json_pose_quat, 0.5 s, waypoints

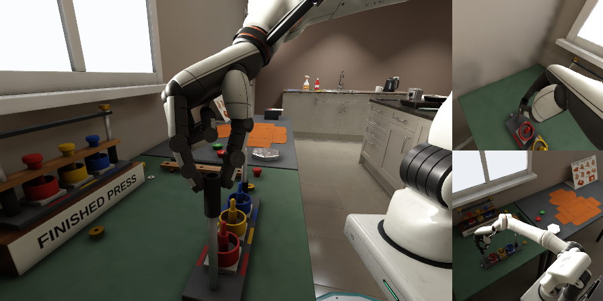R 541 187 209, -8 34 -94, 95 31 4, 6, tips 22 47 176, 22 85 178, 9 64 89, -15 61 80, -31 60 72. Base. Camera 509 453 337, 4 -94 -33, -100 -4 0
{"arm": {"position": [0.541, 0.187, 0.209], "rotation": [0.133, -0.573, -0.800, -0.119], "gripper": 0.006, "thumb": [0.022, 0.047, 0.176], "index": [0.022, 0.085, 0.178], "middle": [0.009, 0.064, 0.089], "ring": [-0.015, 0.061, 0.080], "little": [-0.031, 0.060, 0.072]}, "base": [0.000, 0.000, 0.000]}

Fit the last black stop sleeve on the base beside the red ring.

{"arm": {"position": [0.541, 0.187, 0.129], "gripper": 0.000, "thumb": [0.023, 0.058, 0.173], "index": [0.024, 0.074, 0.175], "ring": [-0.015, 0.062, 0.079], "little": [-0.030, 0.059, 0.073]}}
